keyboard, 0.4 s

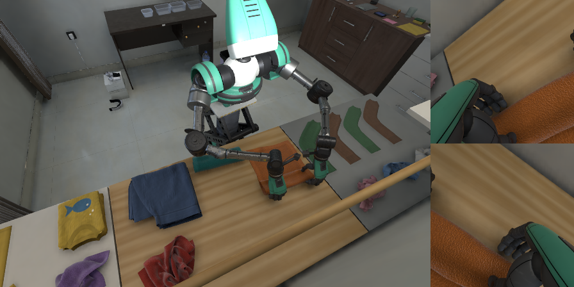R 292 897 419, -3 95 32, 34 31 -89, 42, tips 15 18 124, 21 75 125, 4 76 125, -13 76 122, -28 78 109. L 460 896 482, -20 94 26, -34 -31 89, 42, tips 15 -18 124, 21 -75 125, 4 -75 125, -13 -76 122, -28 -78 109. Base. Camera 1738, 1 80 61, 100 -1 0

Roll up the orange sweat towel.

R> f4 i1 L> f4 s1
